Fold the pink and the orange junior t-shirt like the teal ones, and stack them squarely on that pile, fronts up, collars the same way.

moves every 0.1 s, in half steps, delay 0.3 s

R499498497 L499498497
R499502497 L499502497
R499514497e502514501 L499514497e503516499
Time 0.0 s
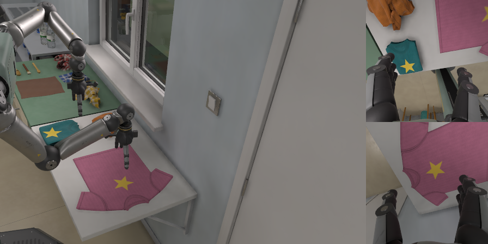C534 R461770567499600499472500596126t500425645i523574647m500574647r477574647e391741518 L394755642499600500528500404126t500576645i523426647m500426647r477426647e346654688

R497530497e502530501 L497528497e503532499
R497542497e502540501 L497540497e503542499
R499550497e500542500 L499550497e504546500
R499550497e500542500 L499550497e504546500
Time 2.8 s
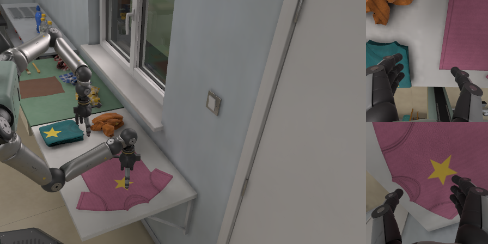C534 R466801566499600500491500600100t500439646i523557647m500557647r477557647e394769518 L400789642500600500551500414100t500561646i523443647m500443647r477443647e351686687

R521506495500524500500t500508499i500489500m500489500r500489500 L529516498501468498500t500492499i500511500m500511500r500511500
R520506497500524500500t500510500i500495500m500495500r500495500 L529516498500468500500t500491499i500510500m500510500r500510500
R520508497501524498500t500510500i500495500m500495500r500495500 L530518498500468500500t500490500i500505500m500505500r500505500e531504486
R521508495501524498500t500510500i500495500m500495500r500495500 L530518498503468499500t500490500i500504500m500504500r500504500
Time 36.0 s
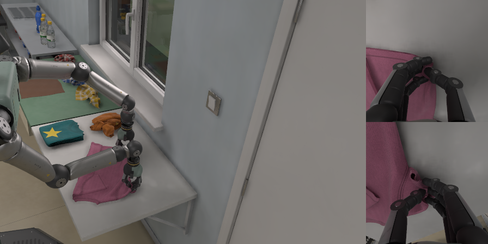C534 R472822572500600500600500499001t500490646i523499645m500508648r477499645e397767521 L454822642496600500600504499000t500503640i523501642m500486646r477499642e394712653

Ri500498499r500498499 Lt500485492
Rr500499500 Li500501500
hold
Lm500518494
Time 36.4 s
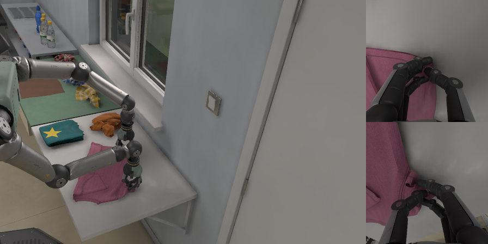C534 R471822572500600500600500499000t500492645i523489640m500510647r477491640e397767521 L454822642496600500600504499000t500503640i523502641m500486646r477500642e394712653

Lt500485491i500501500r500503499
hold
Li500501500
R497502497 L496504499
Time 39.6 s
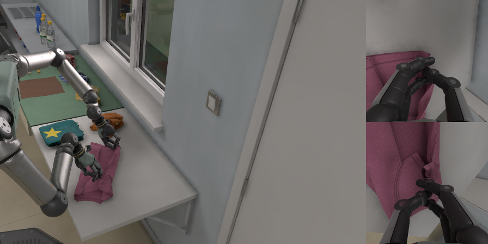C534 R428811573551586498586449496000t500502640i523488640m500515650r477489640e405767485 L441816643550586498586449497000t500499640i523506641m500484649r477504642e355712685

R488516498 L496504499
R492510497
hold
hold
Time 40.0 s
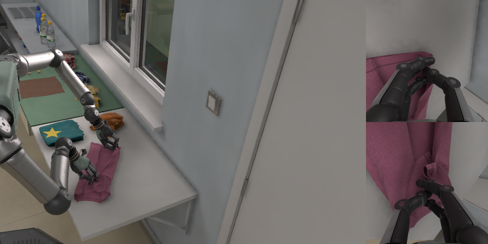C534 R423818573554584498584446496000t500502640i523488640m500515650r477489640e408765486 L440818643554584498584446497000t500499640i523506641m500484649r477504642e352714685

hold
hold
hold
hold
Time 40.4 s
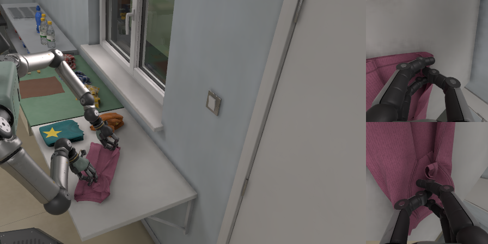C534 R422819573554584498584446496000t500502640i523488640m500515650r477489640e408765486 L440819643554584498584446497000t500499640i523506641m500484649r477504642e352714685

hold
hold
hold
hold
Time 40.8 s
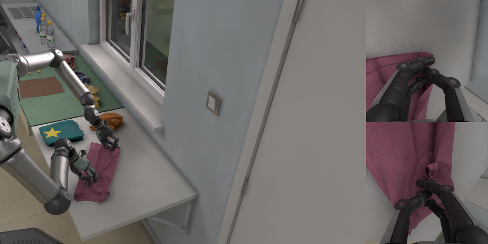C534 R422819573554584498584446496000t500502640i523488640m500515650r477489640e408765486 L440819643554584498584446497000t500499640i523506641m500484649r477504642e352714685

hold
hold
hold
hold
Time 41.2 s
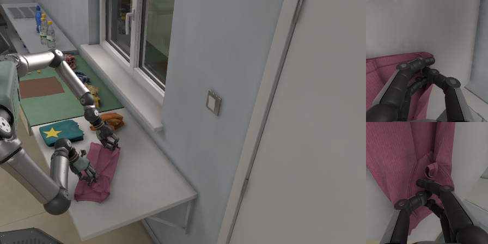C534 R422819573554584498584446496000t500502640i523488640m500515650r477489640e408765486 L440819643554584498584446497000t500499640i523506641m500484649r477504642e352714685

hold
hold
hold
hold
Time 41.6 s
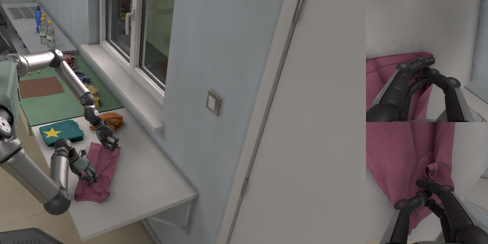C534 R422819573554584498584446496000t500502640i523488640m500515650r477489640e408765486 L440819643554584498584446497000t500499640i523506641m500484649r477504642e352714685

hold
hold
R503496499499500502500t500510493i500504501m500478490r500504501 Lt500490494i500497501m500520492r500498500
R504496500499500504500t500494501i500517505m500492495r500517505 L501496498500500504500t500505501i500485504m500508496r500487503
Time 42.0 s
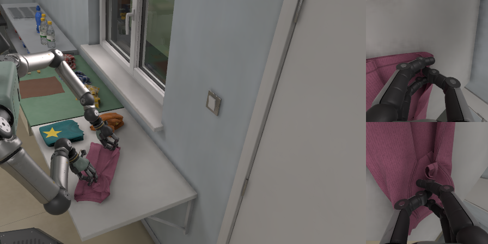C534 R422819573554584498584446496000t500502640i523488640m500515650r477489640e408765486 L440819643554584498584446497000t500499640i523506641m500484649r477504642e352714685

R504496500500500506500t500477504i500529506m500505496r500526505 L503494497501500509500t500522504i500475505m500495497r500480504
R507494498500498511500t500472505i500532505m500509497r500529505 L504494495500498511500t500526505i500473505m500491498r500475505
R505494498501498515500t500470505m500512498r500519503 L503494497501498513500t500528504i500481503m500488499r500481503
R503494497501500515500t500484502m500508500r500514502 L503494499503500516500t500515502i500489501m500492500r500488501e535486487
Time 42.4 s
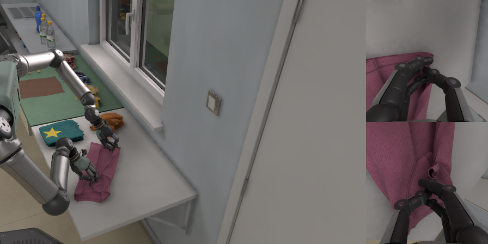C534 R423818573552585497585448497000t500501640i523496643m500515649r477497643e407766486 L440819643552585498585448497000t500500640i523499643m500485649r477499643e353714685

R501494498501500515500t500493500m500503500 L501496496502500518500t500507500m500497500
R501496498500500517500t500499500r500505500 L501498498502500518500t500501500
R501498498500500517500 L499498497499500519500
R499498497502500518500i500501500 L498496499499500519500
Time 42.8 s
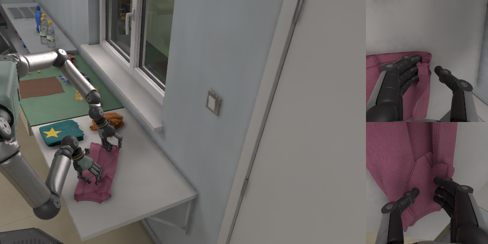C534 R424817573543590498590457497034t500473645i523523646m500525646r477521647e398771485 L441818643543590499590457497033t500526645i523477647m500475647r477477647e358712683

R498498499502500518500 L499496497502500518500
R498498499501500515500 L500498496502500518500
R499498497500500513500 L499498497501500515500
R497498497500500511500 L498496499500500513500
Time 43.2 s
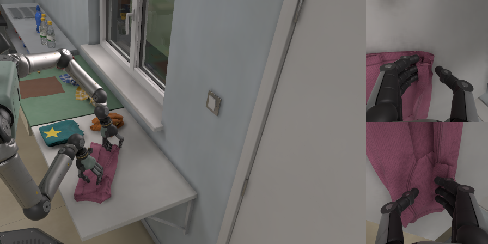C534 R424817573530596499595470497034t500473645i523524646m500525646r477524647e388776487 L441818643530595499595470497034t500526645i523476647m500475647r477476647e365710680

R496498499501500509500 L499496497501500509500
R497498497500502506500 L499496497502500507500
L499498497
hold
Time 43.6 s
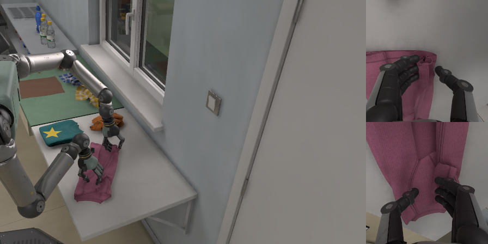C534 R423817573520598499598480497034t500473645i523524646m500525646r477524647e381779491 L440818643520598499598480497034t500526645i523475647m500475647r477476647e371709677

hold
hold
hold
hold
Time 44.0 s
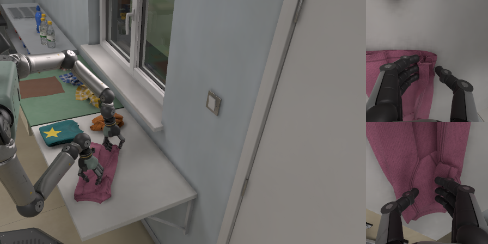C534 R423817573518598499598482496034t500473645i523524646m500525646r477524647e379779493 L440818643518598500598482496034t500526645i523475647m500475647r477476647e373709675

hold
R496500499500500504500 L494498498500500504500
R490500498501498509500 L490498498499500508500
R483502500501498513500 L488498498500500511500
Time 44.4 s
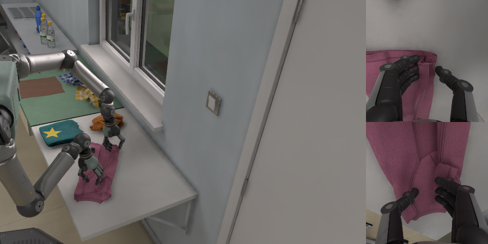C534 R423817573518598499598482496034t500473645i523524646m500525646r477524647e379779493 L440818643518598500598482496034t500526645i523475647m500475647r477476647e373709675

R477500498503500516500 L484500498501500513500
R473500498501500513500 L479500499501500515500
R468500499502500511500 L475498499501500513500
R466500500501500509500 L475496499501500509500
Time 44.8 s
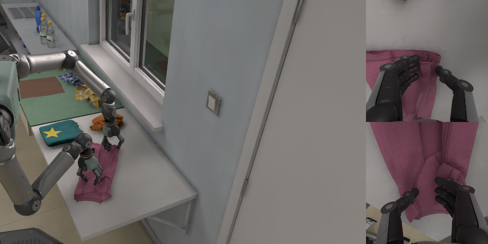C534 R421818573510599500599490497034t500473645i523524646m500525646r477524647e376780495 L438818643511599500599489496034t500526645i523475647m500475647r477476647e374708674

R464500499500500506500 L475498497500500506500
R464498499500500504500 L473498498500500506500
R465498498500500504500 L473498498
R464496499500500500500 L475494499
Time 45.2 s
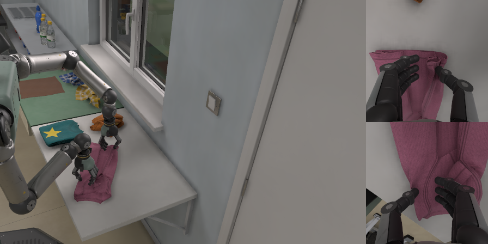C534 R414818573502600501600498497034t500473645i523524646m500525646r477524647e370781497 L433818643503600500600497496034t500526645i523475647m500475647r477476647e376708673

R466490500500500496500 L474488501501500498500
R473480498499500491500 L478478502500500496500
R480472497499500487500 L484470503500500494500
R488468498500500483500 L489466502501500492500
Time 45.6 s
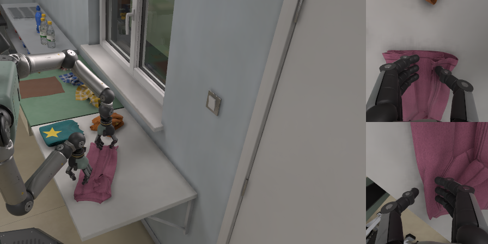C534 R406817573501600500600499497034t500473645i523524646m500525646r477524647e368782495 L427818643501600500600499496034t500526645i523475647m500475647r477476647e373708675

R494468498500500483500 L489466502499500491500e474478518
R498468495500500483500 L490466503499500491500
R498466493500500483500 L495466502501500492500
R498468493501500485500 L495468502501500492500
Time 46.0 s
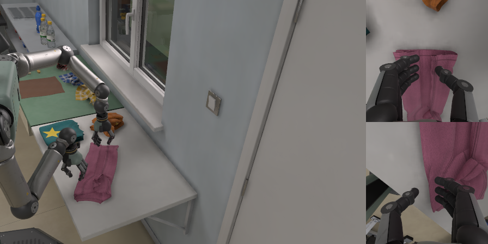C534 R403812573512599500599488497034t500473645i523524646m500525646r477524647e375781491 L424812644506600500600494496034t500526645i523475647m500475647r477476647e367705680

R498474493500500489500 L496474500500500494500
R498482495498500493500 L497480501500500496500
R499486497500500494500 L498484499
hold
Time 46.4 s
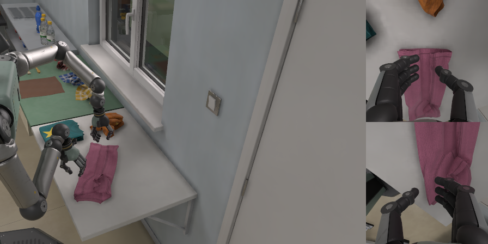C534 R403805572524597500597476497034t500473645i523524646m500525646r477524647e384778488 L423805645512599500599488496034t500526645i523475647m500475647r477476647e361701683

hold
L499498497
hold
R499498497t500499500i500502500m500502500r500502500
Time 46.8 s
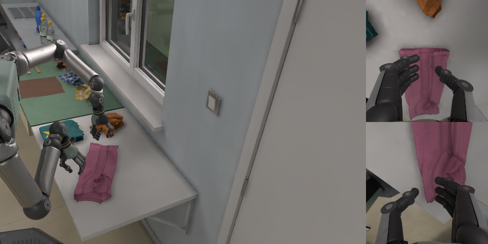C534 R403803572528596500596472497034t500473645i523524646m500525646r477524647e388776488 L423803645514599499599486496034t500526645i523475647m500475647r477476647e359700684

R505500498499500502500t500495500i500505500m500505500r500505500
R511500500t500492500i500509500m500508500r500509500
R516500502500500504500t500489500i500511500m500511500r500511500
R523500502500500504500t500488500i500512500m500512500r500512500
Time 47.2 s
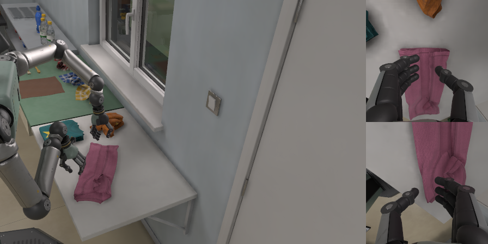C534 R403803572527596500596473497034t500473645i523525646m500525647r477525647e388776488 L423803645513599499599487496034t500526645i523475647m500475647r477476647e359700684

R529502502500500506500t500488500i500511500m500511500r500511500
R535504502501500509500m500508500
R537504503501502509500
R537504505501502509500
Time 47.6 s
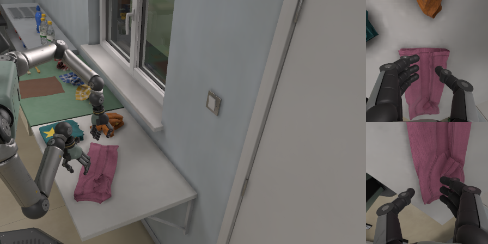C534 R408803573524597499597476497056t500463645i523537647m500537647r477537647e386777489 L423803645513599499599487496034t500526645i523475647m500475647r477476647e359700684

R535504504501500509500
R535506502501500509500
R537508503499500508500
R537510503499500508500
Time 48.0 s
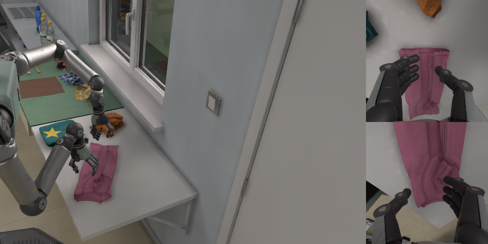C534 R415804574517598499598483496068t500456645i523542646m500543647r477542647e382779494 L423803645513599499599487496034t500526645i523475647m500475647r477476647e359700684

R535512502501500509500
R534514500502500511500
R532518499500500511500
R528524500500500511500
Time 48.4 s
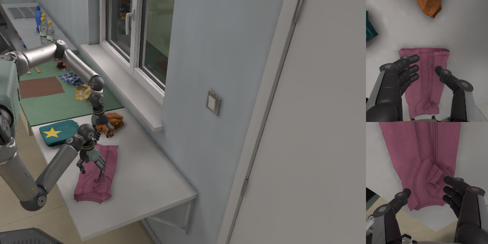C534 R424807575509600499599491496069t500456645i523542646m500543647r477542647e380779500 L423803645513599499599487496034t500526645i523475647m500475647r477476647e359700684

R518528498
R503532497501500503500
R488526498
R477518500
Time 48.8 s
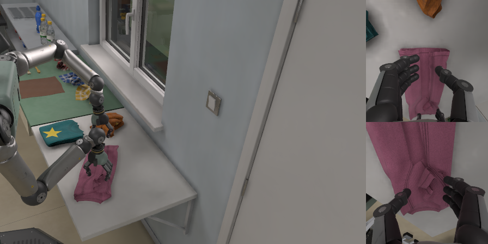C534 R430812576500600500600500496069t500456645i523542646m500543647r477542647e378778507 L423803645513599499599487496034t500526645i523475647m500475647r477476647e359700684

R468508501500500500500
R461502501
R460500500
R461500501
